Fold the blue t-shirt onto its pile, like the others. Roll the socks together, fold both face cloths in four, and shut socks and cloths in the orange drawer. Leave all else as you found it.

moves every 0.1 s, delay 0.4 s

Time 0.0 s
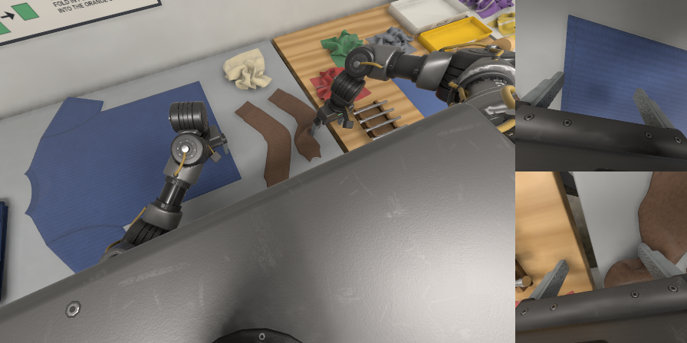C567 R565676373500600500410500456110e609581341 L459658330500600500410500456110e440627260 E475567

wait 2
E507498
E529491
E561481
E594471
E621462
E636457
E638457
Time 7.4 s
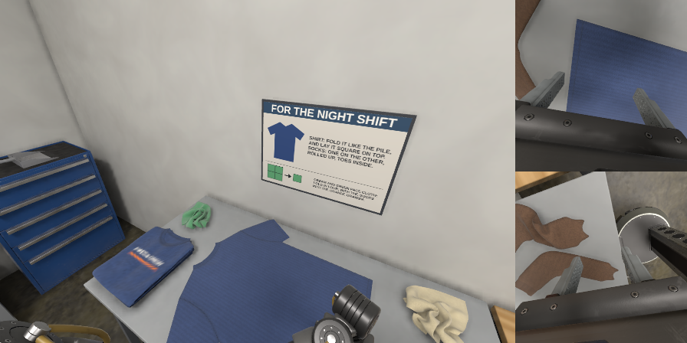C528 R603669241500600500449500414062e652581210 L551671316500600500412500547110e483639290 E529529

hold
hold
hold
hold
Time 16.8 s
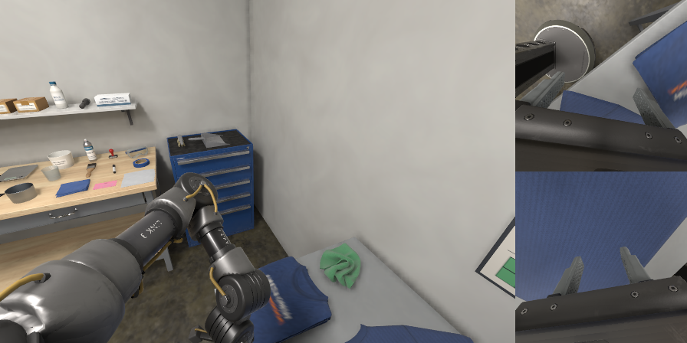C528 R602669241500600500453500412059e652581218 L486669306500600499547500588110e455573353 E529529

B500500424
B500500429
B500500433
B500500440
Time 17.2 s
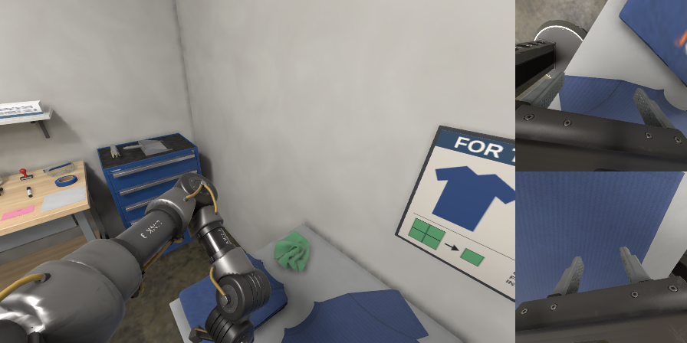C528 R602669242500600500453500412059e651581218 L486669306500600500547500588110e455573354 E529529

B500500446
B500500453
R499499501 B500500460
L499500500 B500500468
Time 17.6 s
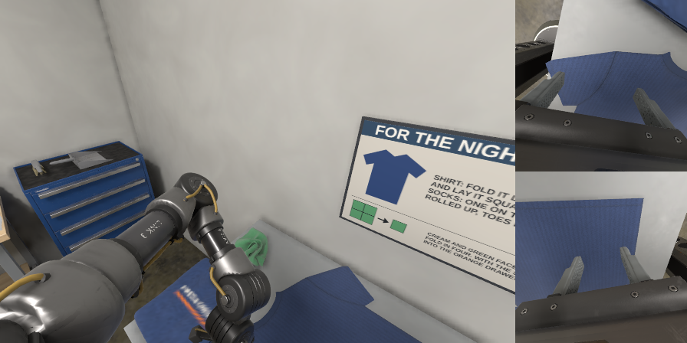C528 R602669242500600500453500412059e652581217 L486669306500600500547500588110e456573354 E529529

B500500477
R500500501 B500500487
L498500500500499500500
R499500501
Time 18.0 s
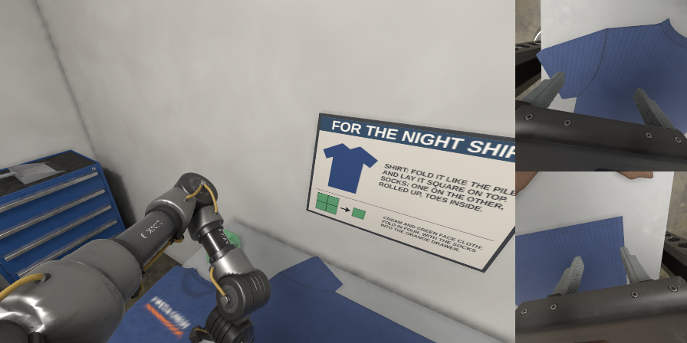C528 R602669242500600500453500412059e651581213 L486669306500600500547500588110e459573355 E529529

L499500501
hold
hold
hold
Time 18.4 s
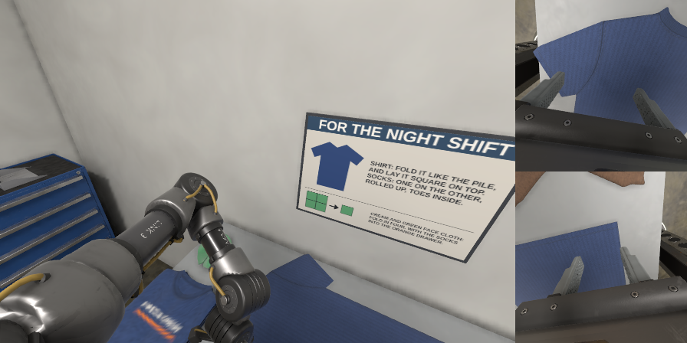C528 R602669242500600500453500412059e651581213 L486669306500600500547500588110e459573355 E529529

E489509
E464532
E433561
E409582
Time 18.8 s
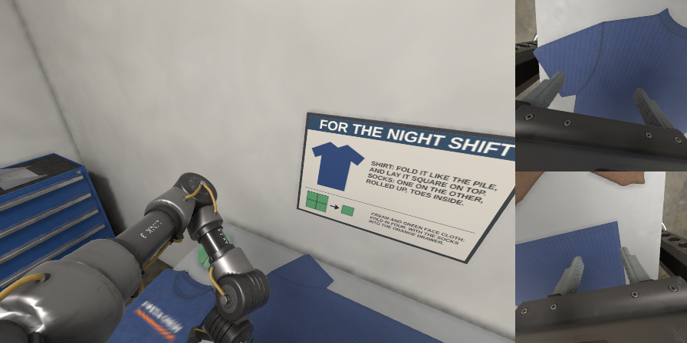C528 R602669242500600500453500412059e652581213 L486669306500600500547500589110e459573355 E529529

E405585
E424569
E455541
hold
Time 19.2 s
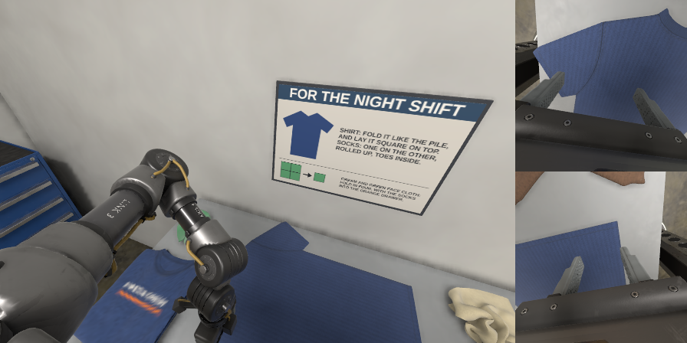C537 R598666261500600500470500405059e652577242 L472666304500600500530500595110e437570347 E519538

hold
hold
hold
hold
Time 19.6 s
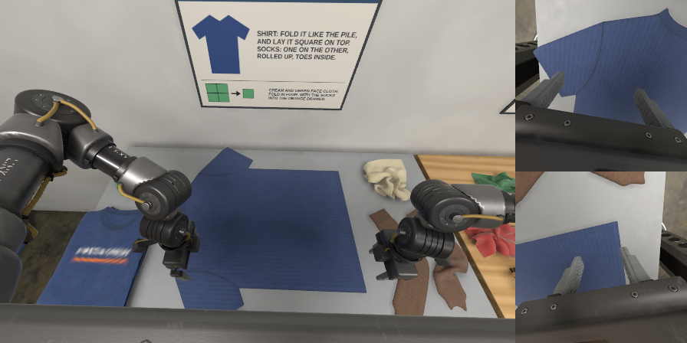C553 R583661293500600500500500400059e640572291 L451661296500600500500500600110e404565326 E501554

hold
R500508498500500500497e499501501 L501505489500500500489
R500517496e497504501 L503512477500500500469
R500525494e499510497 L505519467
R501530494500500500488 L506524461500500500460
R501533494 L506529461500501500466
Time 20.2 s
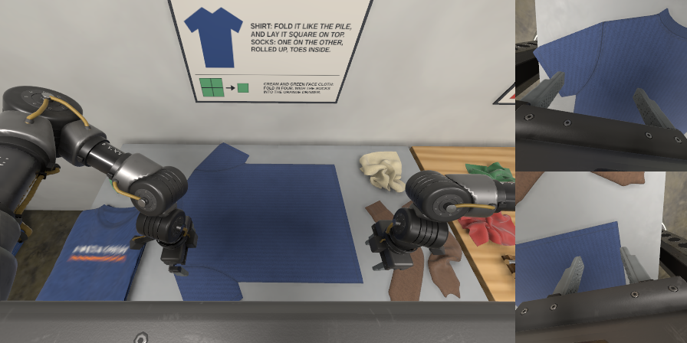C554 R582660294500600500501500400059e640572293 L450660295500600500498500600110e403564325 E500554

R500533494 L505531464500501500466
R500533495501501500500 L504533468
R500532497 L503535472500500500494
R500529498 L503535477e492540473
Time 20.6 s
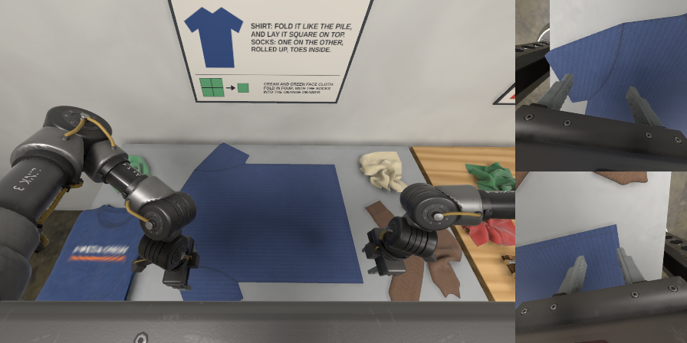C554 R583671292500600500501500400044e639576292 L452668282500600499498501600077e412577324 E500554

R500525499500500500497 L502531482e480538468
R500520499500500500497 L501525488e479528472
R500514499 L500519492e483518478
R500508499 L501511496e489510487
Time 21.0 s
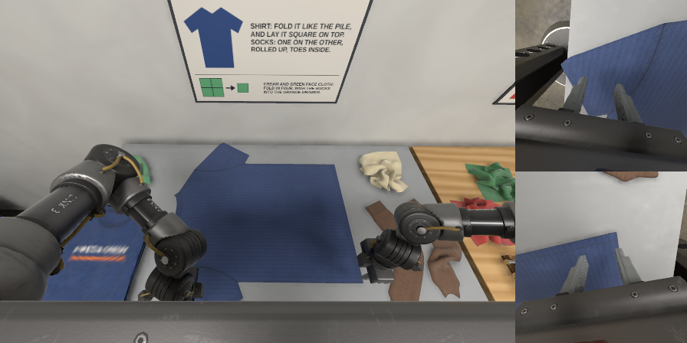C554 R583686290500600500501500400044e638585288 L454683268500600499499501600043e418596317 E500554

R500502500
hold
hold
hold
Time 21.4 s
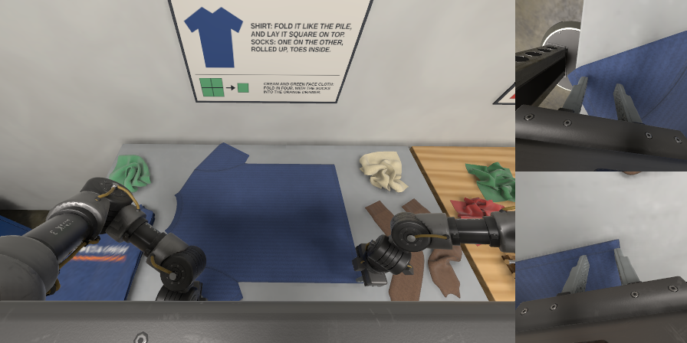C554 R583695290501600500501500400041e636590287 L455695262500600499499501600043e411609305 E500554

hold
R500500500
R500501500 L500501500
R500502500 L500502500
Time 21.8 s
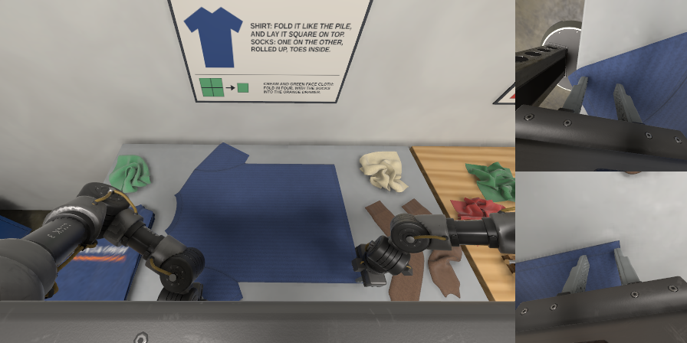C554 R583695290500600500500500400041e636590287 L455695262500600499499501600043e409610304 E500554

R500503500 L500503500
hold
R499502500 L499502500
R499502500 L500502500
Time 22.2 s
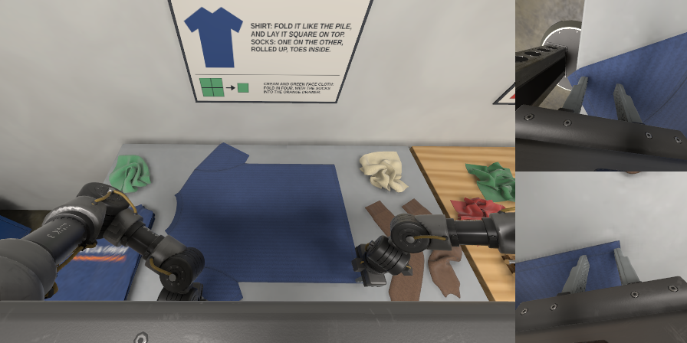C554 R583696290500600500500500400041e636590287 L455696262500600499499501600043e409610304 E500554

R500502499 L500502500
R500502499 L500502499500500500497
R500503500 L500503499
hold
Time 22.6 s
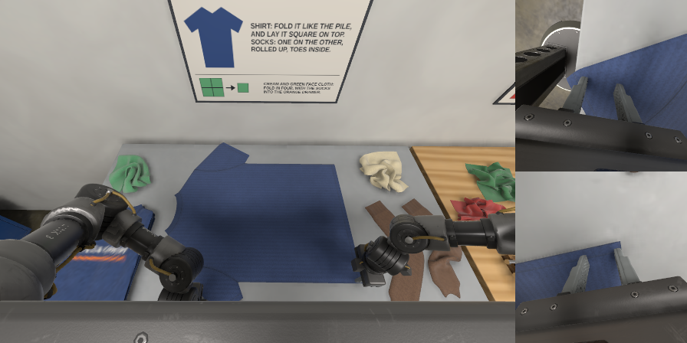C554 R583697290500600500500500400041e636591287 L455697262500600500499500600043e408610303 E500554

hold
hold
hold
R500502500500500500494 L500502500500500500494
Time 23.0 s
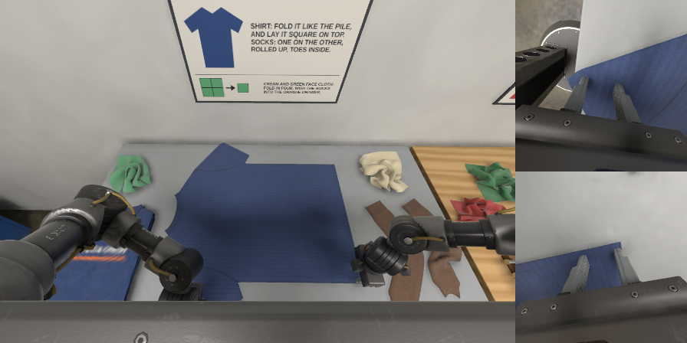C554 R583697290500600500500500400041e635591287 L455697262500600500499500600040e408611303 E500554

R500502502 L500502502
R500502503499500501490 L500502503500500500494
R500502503 L500502504
R500502503500500500492 L500501503500500500495
R500502504 L500502504
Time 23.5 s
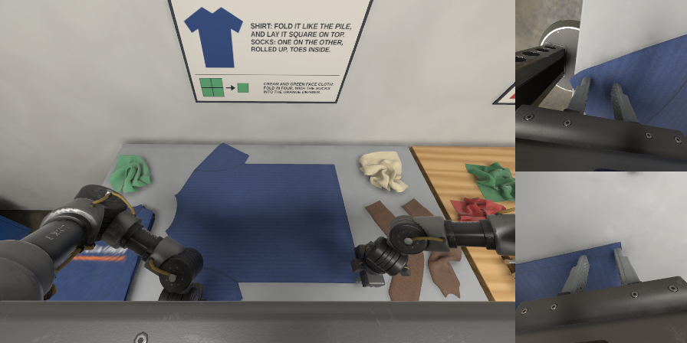C554 R583697290501600501500501400041e635592287 L455697262500600500499500600034e408611303 E500554

R500502504500500500495 L500502504500500500494
R500502505 L500502505
R501502504499500500494 L500502504500500500494
R501502504 L500502505
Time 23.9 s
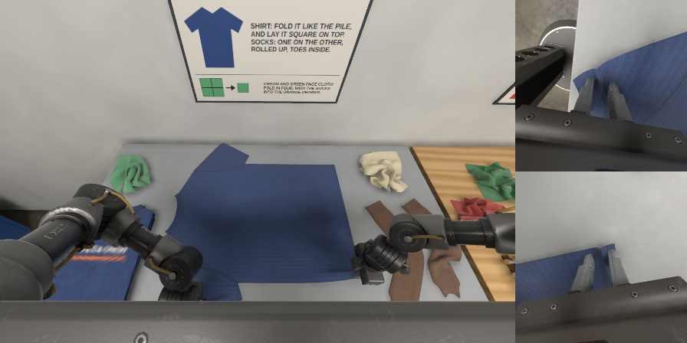C554 R583697292500600500500500400023e635591287 L455697263500600500499500600024e408610303 E500554

R500502504500500500494 L499502505500500500494
R500502506500500500494 L499502506500500500494
R500502505
L500502503
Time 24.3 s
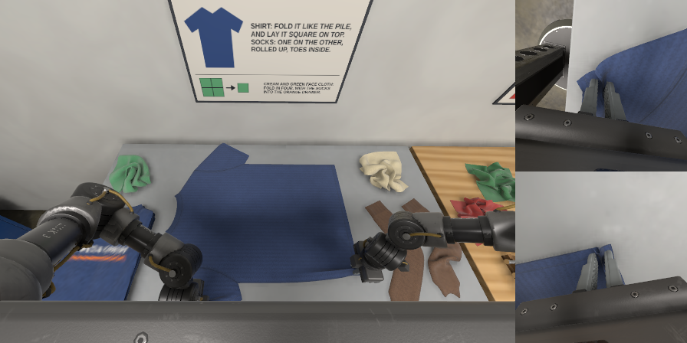C554 R583697293500600500500500400013e635591288 L455697265500600500499500600012e407609304 E500554

hold
hold
hold
hold
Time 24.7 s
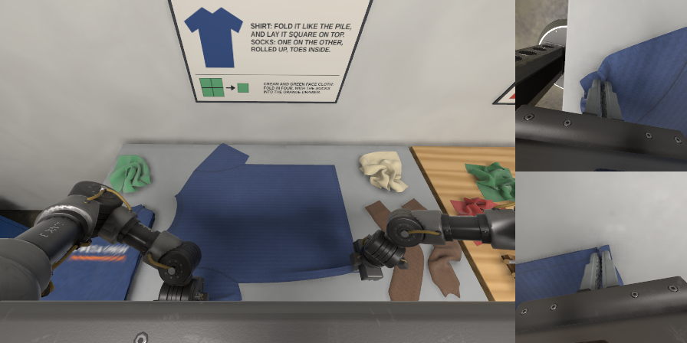C554 R583697295500600500500500400005e634591289 L455697266501600500499500600005e406609304 E500554

hold
R500499502 L499493503
R500495502 L500483504
R501490503 L501472505
R501487503 L501465508e522479524
R500487504 L500464512500500501500e528467531
R500487505 L499465516e525461531
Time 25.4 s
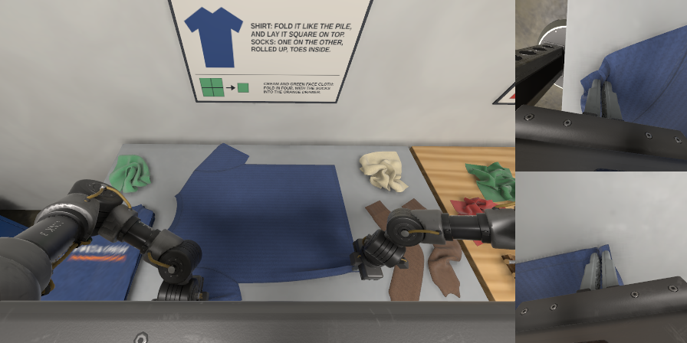C554 R583697295500600500500500400005e634591289 L455695267501600500499500600005e406608305 E500554

R500488507 L500467520e516459526
R500488508 L500469522e510455525
R500489509 L500472525e501455520
R500490510 L499475528e490460513
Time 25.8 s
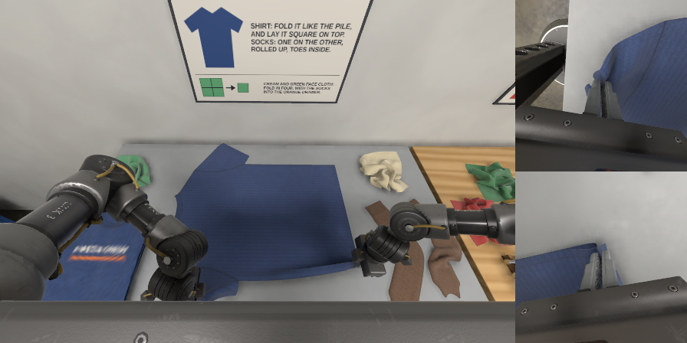C554 R582691296500600500500500400005e635588289 L455680271501600500499500600005e414599315 E500554

R500491511 L500477531
R500492512 L500480533
R499493513 L500483535
R500495513 L500486537
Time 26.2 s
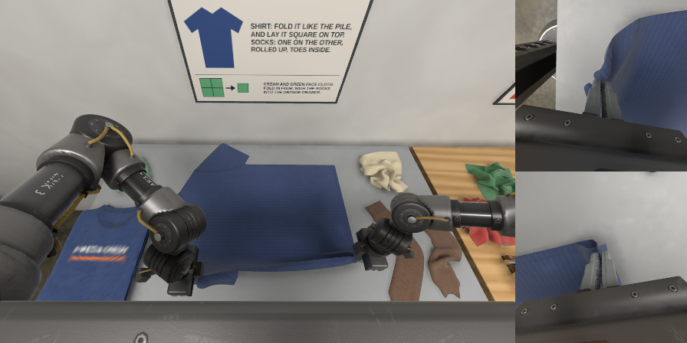C554 R583687299500600500500500400005e636585291 L455669279500600500499500600005e418580325 E500554

R500496513 L501491537e480485497
R500497514 L501495537
R500499513 L500498534
R500500511 L500499529
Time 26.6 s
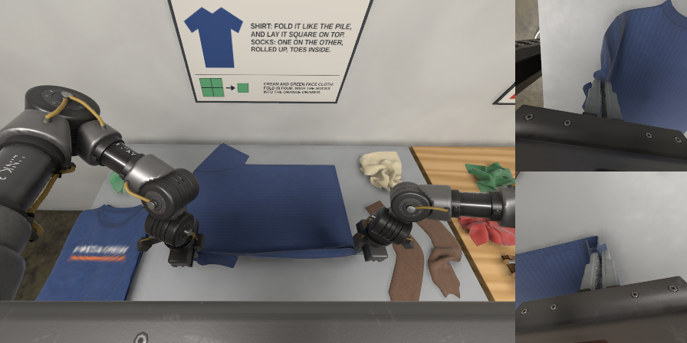C554 R583683305500600500500500400005e635582294 L455659296500600500499500600005e410565327 E500554

R500500508 L500500523
R500500506 L500500517
L500500509
R500499501
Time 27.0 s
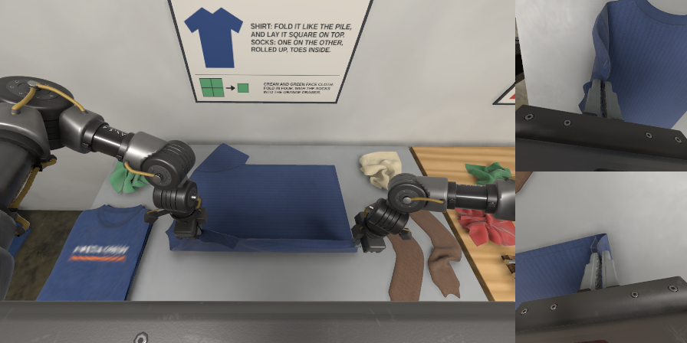C554 R582682311500600500500500400005e634581296 L455657311500600499499501600005e403560326 E500554

hold
hold
hold
hold
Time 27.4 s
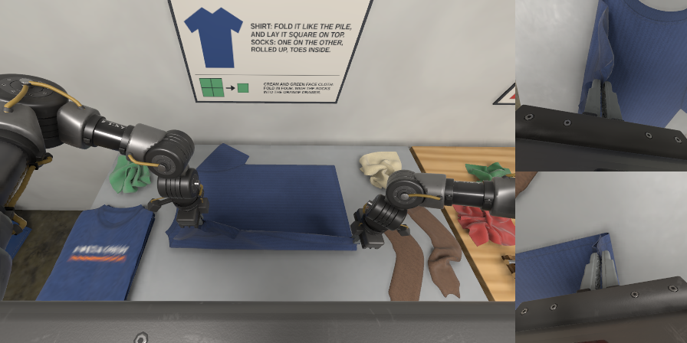C554 R582682313500600500500500400005e633581297 L455657317500600500499500600005e402559325 E500554

hold
hold
hold
hold
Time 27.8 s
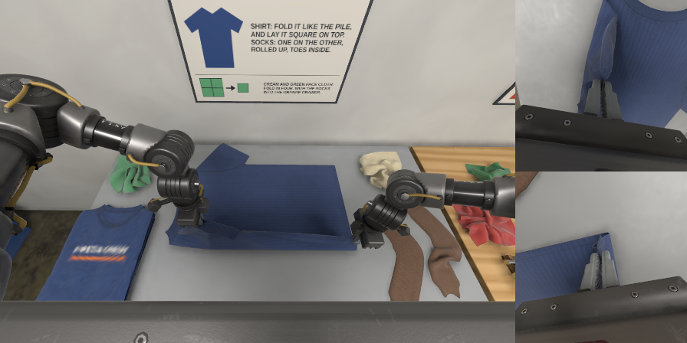C554 R582682313500600500500500400005e633581297 L455657317500600500499500600005e402559325 E500554

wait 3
Re501500501 Le499500500
Re502501501 Le499500500
R500499500e502503501 Le499501501
Re503505501 Le499501501
Re504507501 L500499500e499502501
Re504507501 Le498503500
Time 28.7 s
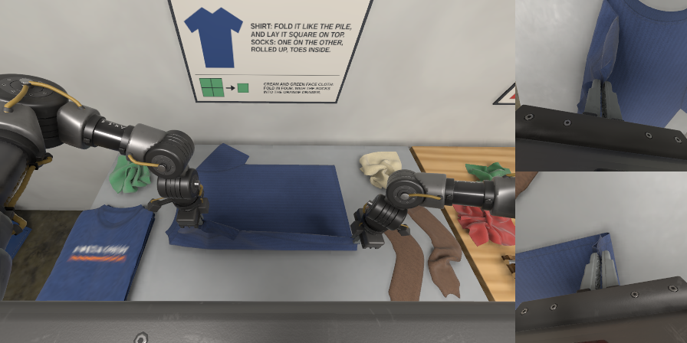C554 R582682313500600500500500400005e633581297 L455657317500600500499500600005e402559325 E500554

Re503507502 Le498503500
Re503507502 L500499500e499502500
Re503508502 Le499502500
Re503508502 Le498503499
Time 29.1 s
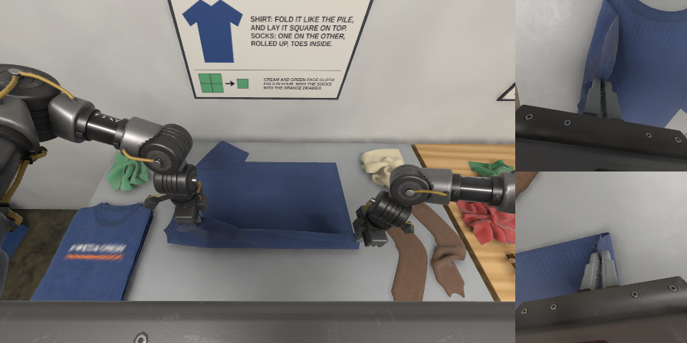C554 R582676313500600500500500400005e634578297 L455651317500600500499500600005e402554326 E500554

Re503509502 L500500500e498503499
Re503509501 Le498503499
R500500500e502508501 Le499503498
Re501507502 Le499503498
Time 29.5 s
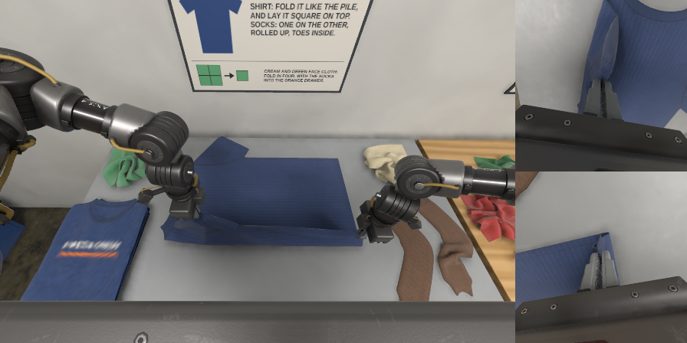C554 R582669313500600500500500400005e636574298 L455644317500600500499500600005e401548326 E500554

Re501506502 Le499502498
L500501500
R500501500e500503500 Le499501499
hold
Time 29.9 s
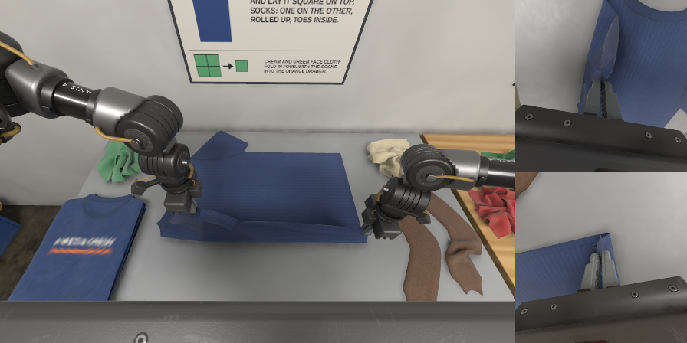C554 R583659313500600500500500400005e637568299 L455634317500600500499500600005e400540325 E500554

R500501499
hold
hold
hold
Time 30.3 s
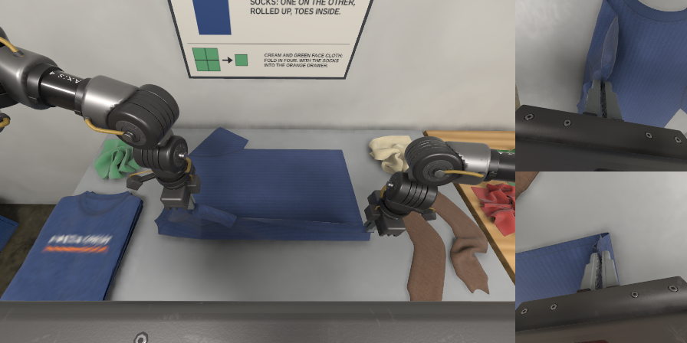C554 R583655313500600500500500400005e637565299 L455630318500600500499500600005e400536325 E500554

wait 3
R500500503497500500500 L500501508498500500500
R500500506494500500500e493493510 L500503518495500500500
R499501509490500500500e489489516 L500507527492500500500
R499502511487499500500e485487520 L500511533491500500500
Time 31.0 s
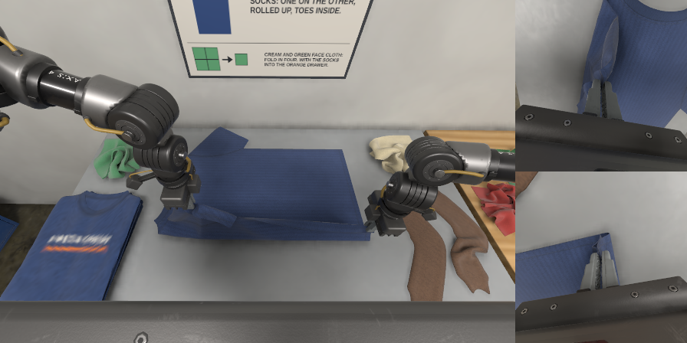C554 R583655313500600500500500400005e637565299 L455629317500600500499500600005e400536325 E500554

R500504512486499500500e481489522 L500515534491500500500
R500506512487500500500e479494521 L500518532492500500500
R500507511487500500500e476496522 L500521530492500500500
R501508510486500500500e473496523 L500524528491500500500
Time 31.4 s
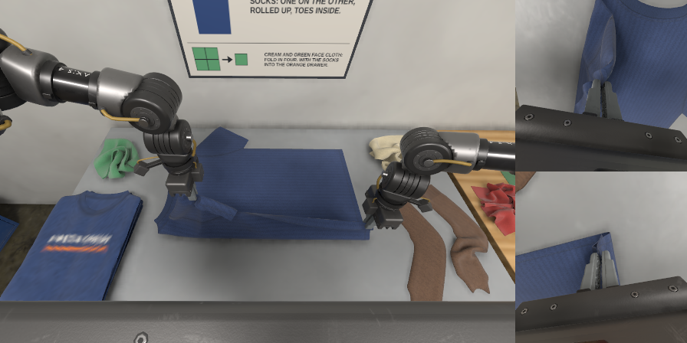C554 R582655316500599488501488401005e634563303 L455632327500600491499509600005e400537325 E500554

R501509509486500500500e471498522 L500528525491500500500
R500510509487500500500e469504521 L500530523492500500500
R500511507487500500500 L500532519491500500500
R500511504487500500500 L500534515491499501500
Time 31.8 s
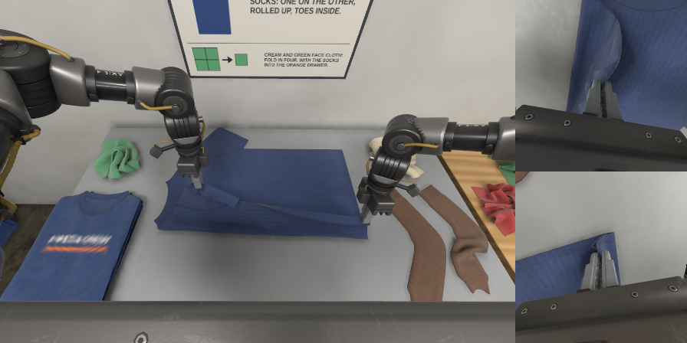C554 R582658320500596471501471404005e625560312 L455639339500598479499521598005e406543328 E500554

R500510503488500500500e466513514 L500532510492499501500
R500510502490500500500e465511515 L500528506493500500500
R500507501492500499500 L500523504495500500500
R500505500494500499500 L500516503497500500500
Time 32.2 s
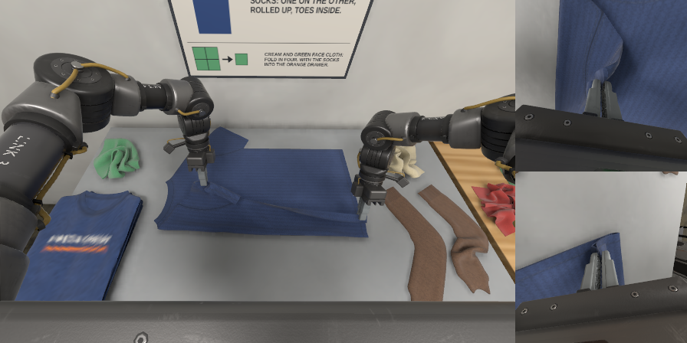C554 R583662324500586449501449414005e612561321 L455654349501593463500537593004e422554331 E500554

L500508501
hold
hold
hold
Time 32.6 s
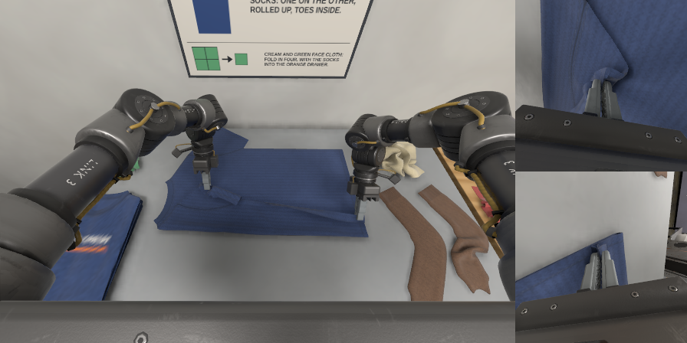C554 R582666325500578438501438422005e597566327 L454664351501589454499546589004e443569329 E500554

hold
R500498498503500500500 L499494493502500501500e476484506
R500495496506500500500 L499486487504500501500e452471509
R500492494509500500500 L499477483507500500500e439469507
R499491493511500500500 L500474478509500499500e438471501
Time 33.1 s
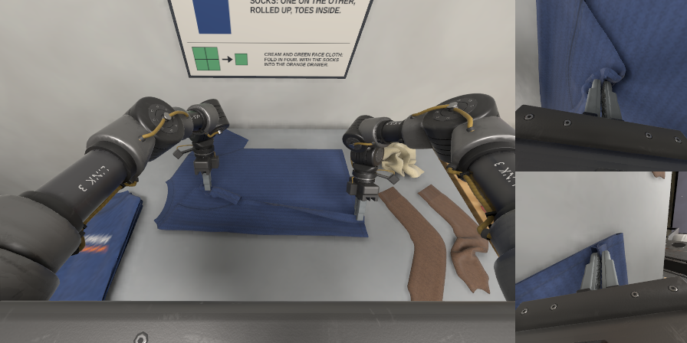C554 R582666325501577436500436423005e594568328 L455666352501588453499547588004e446572329 E500554

R499491493513500500500 L500472476510500499500e445475497
R500492491514500500500 L500472472510500499500e452479494
R500492490514500500500 L500474471510500500500
R500493490513500500500 L500476469509500500500
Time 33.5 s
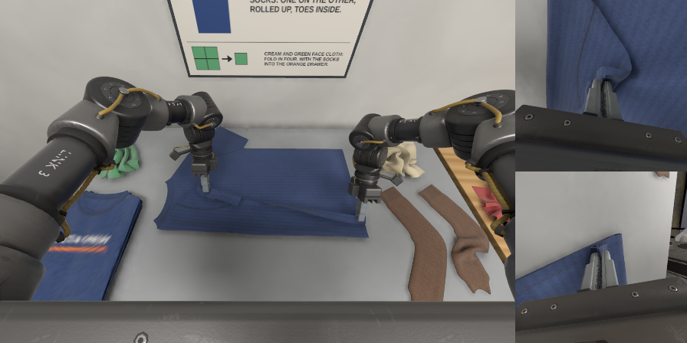C554 R582664323501582442501442418005e603564325 L454661347499591458499542591004e429562331 E500554

R500493490513500500500 L500478468508500500500
R500493489513500500500 L499480467508500500500e483483495
R499494488513500500500 L499482465508500500500e490477497
R500495487513500500500 L499482464508500500500e496478498
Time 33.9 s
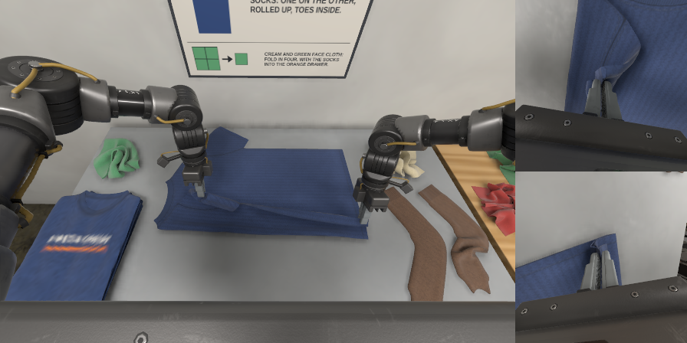C554 R582661321501591458501458409005e618558318 L454650337500596472499528596004e408552328 E500554

R500495487513500501500 L500484466508500500500
R500496488511500501500 L500487469507501500500
R500497491509500500500 L500491475505501500500
R500498493506500500500 L500494482504500500500
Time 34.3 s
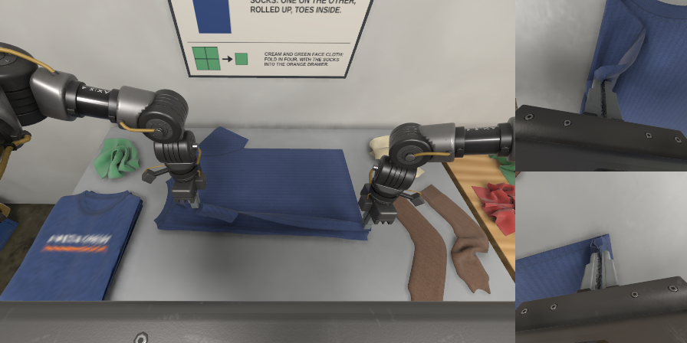C554 R582658316501598480501480402005e628555311 L455640321500599487499513599004e401545325 E500554

R500499496503500500500 L499497490
L499499496
L500500499
R499500500500500500500
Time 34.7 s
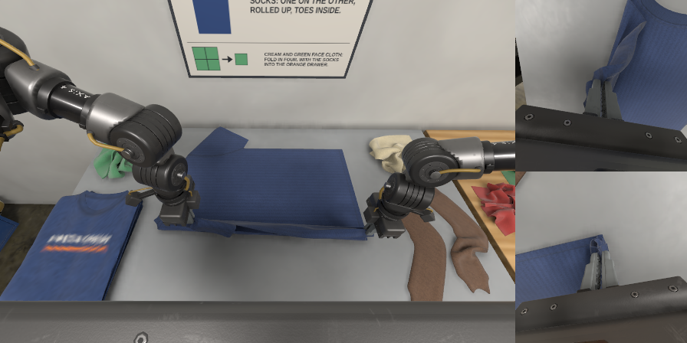C554 R582656311500600497501497400005e634555305 L454634308500600498499502600004e402540326 E500554

hold
hold
hold
hold
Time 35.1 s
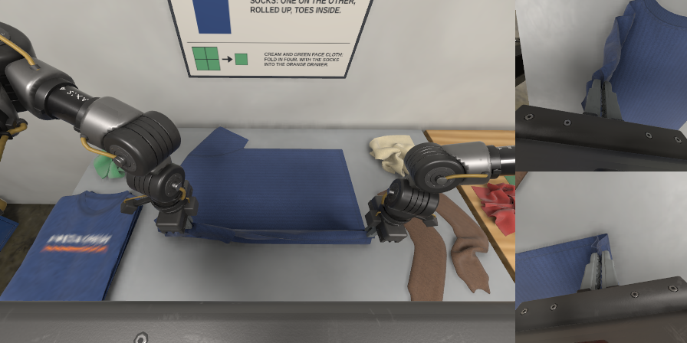C554 R582656310500600500501500400005e635555304 L454633305500600500499500600004e404539327 E500554

hold
hold
R500501503497500500500 L500503507498500500500
R500502506494500500500 L500507515495500500500
